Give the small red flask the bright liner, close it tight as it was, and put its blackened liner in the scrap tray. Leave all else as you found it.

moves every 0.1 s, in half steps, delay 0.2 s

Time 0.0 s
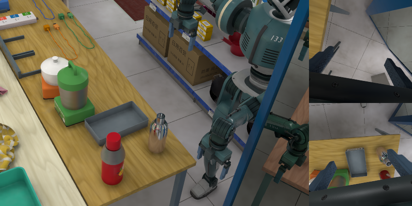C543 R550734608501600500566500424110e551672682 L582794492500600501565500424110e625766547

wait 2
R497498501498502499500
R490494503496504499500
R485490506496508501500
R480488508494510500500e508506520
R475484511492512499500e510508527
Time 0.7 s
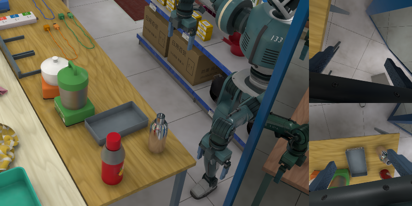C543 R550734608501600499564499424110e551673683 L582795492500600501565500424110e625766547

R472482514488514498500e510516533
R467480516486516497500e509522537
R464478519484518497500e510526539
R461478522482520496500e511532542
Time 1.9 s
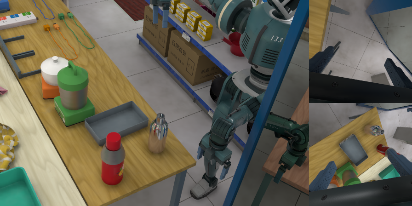C543 R527722621506591459527459413110e556695706 L582794492500600501565500424110e625766547

R468508495473508480500
R472508484473504480500e474578483
R476510473473498480500e469578468
R481508457475494481500
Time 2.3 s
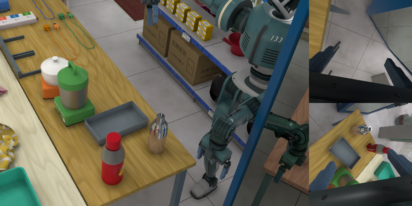C543 R519723621515579440514438423110e553711707 L582794492500600501565500424110e625766547

R488506443477490481500
R495500428481486483500e459552433
R503494417484482486500e458538424
R511484406485480488500e456522413
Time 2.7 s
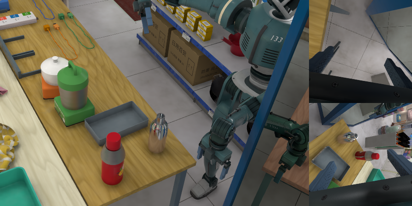C543 R516724611529563428507424436110e546727698 L582794492500600501565500424110e625766547

R522478400488476492500e458510407
R530472394494474494500e460496400
R539468391499476496500e464482395
R545470387508480496500e469468386
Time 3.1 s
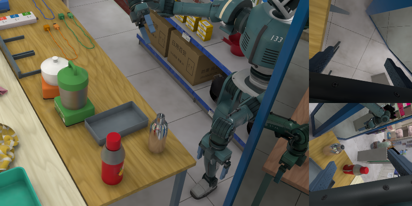C543 R518722593544554428510418444110e537733679 L582794492500600500565500424110e625766547

R551480382522486493500e479456383
R553498381540498488500e490448382
R550518384555514487500e500442384
R540536395565530489500e511448394
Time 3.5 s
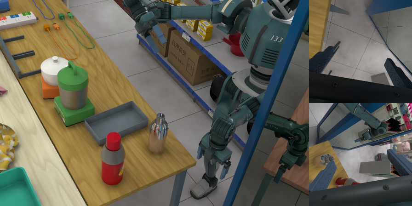C543 R529716566557558442515423437110e530726655 L582794492500600500565500424110e625766547

R529546415566542491500e517456407
R519550432563546496500e522464423
R512548445557548500500e523462432
R507542454553550505500
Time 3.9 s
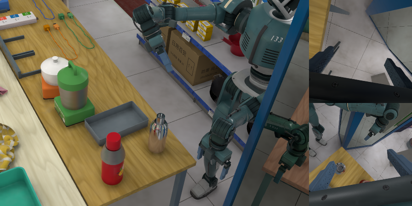C543 R537724545552577462492461408110e532715632 L582795492500600501565500424110e625766547

R502538463547550510500
R498532470542550514500
R496526475535548516500
R494520479530546517500e527474465
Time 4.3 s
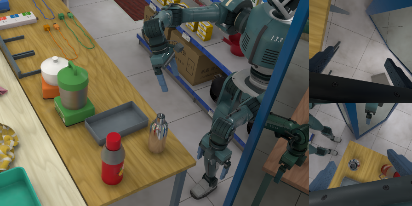C543 R539733536537591479459495409110e538708617 L582794492500600501565500424110e625766547

R493514483526544517500
R491508484521540518500
R491506489517536518500
R491502490515532518500
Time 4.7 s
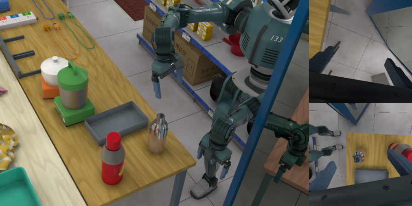C543 R538736532519598490431506428110e543702609 L582794492500600501565500424110e625766547

R492500493512528515500
R493498496508522513500e516484484
R493498496504518512500e511484491
R494498498504514508500
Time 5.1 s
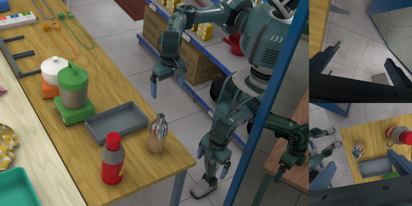C543 R536737530506600498416504446110e549700603 L582795492500600501565500424110e625766547

R498500499502508505500
hold
hold
hold
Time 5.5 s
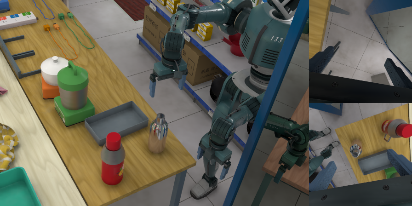C543 R535737529500600500411500454110e551698601 L582795492500600501565500424110e625766547

B500499501
B502495502
B504490504
B505486506
B507481508
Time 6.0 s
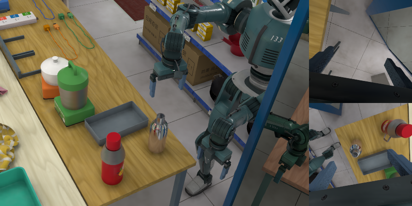C543 R535736529500600500412500453110e550697601 L582794492500600501565500424110e624766547

R500498500 B508477510
B510473511
R498500499 B511470513
B512468514
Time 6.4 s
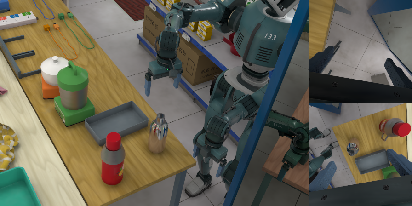C543 R530736530500600500413500452110e543697603 L579794494500600501567500426110e619766551

B513466515
B514464515
B514462516
B514462516
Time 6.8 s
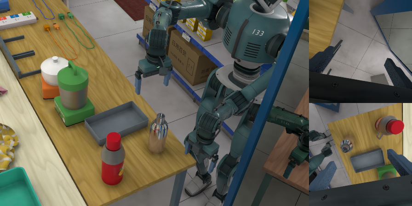C543 R520736532500600500415500448110e531697605 L570794498500600501570500429110e609766556

B514462517
B514463516
B514465515
B513467514
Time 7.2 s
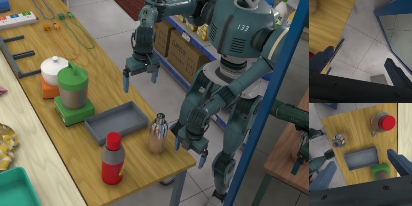C543 R509736534500600500417500444110e517697607 L560794503500600501573500432110e596766562

B511469514
B510472512
B509476510
B508480509
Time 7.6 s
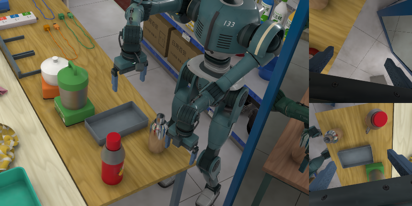C543 R499737535500600500420500440110e503697608 L552795506500600501576500435110e585766567

B506484507
B504488505
B502493503
hold
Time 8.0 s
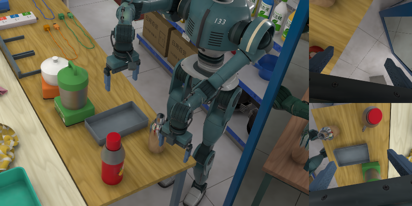C543 R492737535500600500422500438110e495697609 L546795508500600501578500438110e578766570

hold
hold
hold
hold
